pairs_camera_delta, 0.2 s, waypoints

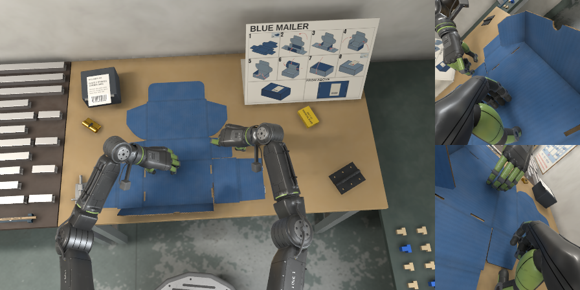R 36 7 1361, -7 23 97, -98 -20 -2, 29, tips 16 16 107, 16 77 107, 6 43 74, -10 40 66, -21 39 60. L -182 87 1327, 1 34 94, -100 5 -1, 48, tips 15 -15 124, 21 -78 126, 4 -79 125, -12 -79 122, -27 -81 109. Base. Camera 1290, 0 -35 -94

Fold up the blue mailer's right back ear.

R: position x=-2 y=+3 z=+12 rotation rx=+0.0 ry=+0.1 rz=+0.0 thumb thumb_x=+0 thumb_y=+0 thumb_z=+0 index index_x=+0 index_y=+0 index_z=+0 middle middle_x=+0 middle_y=+0 middle_z=+0 ring ring_x=+0 ring_y=+0 ring_z=+0 little little_x=+0 little_y=+0 little_z=+0 | L: position x=+0 y=+8 z=+18 rotation rx=-0.4 ry=-0.1 rz=+0.5 grip=-1 thumb thumb_x=-4 thumb_y=-3 thumb_z=+0 index index_x=+1 index_y=-6 index_z=+1 middle middle_x=+0 middle_y=+0 middle_z=+0 ring ring_x=+0 ring_y=-1 ring_z=+0 little little_x=+0 little_y=+0 little_z=+0 | base forward=+0 left=+0 turn_left=+0.0
